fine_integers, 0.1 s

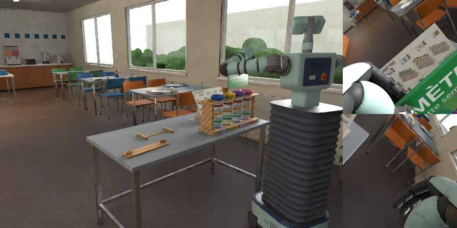R 413 -344 372, 0 1 -100, 100 0 0, 31, tips 13 18 104, 18 61 105, 3 62 105. L 479 158 424, 5 -14 -99, -93 -36 0, 1, tips 13 -31 104, 17 -45 105, 4 -44 105. Base. Camera -1191 1408 621, 90 -36 -25, -38 -93 -1
41331,-34432,37176,-22200,-22137,-80,3149,1293,1761,10424,1805,6149,10501,349,6192,10532,47913,15785,42414,25173,-17203,1886,123,1283,-3065,10403,1733,-4463,10523,354,-4434,10469,0,0,0

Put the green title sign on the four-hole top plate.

41326,-34367,37202,-22209,-22144,-76,3164,1331,1752,10447,1811,6193,10507,377,6202,10533,47900,15841,42446,25164,-17198,1898,0,1377,-4300,9954,1740,-3728,10189,336,-3991,10292,493,-1989,0
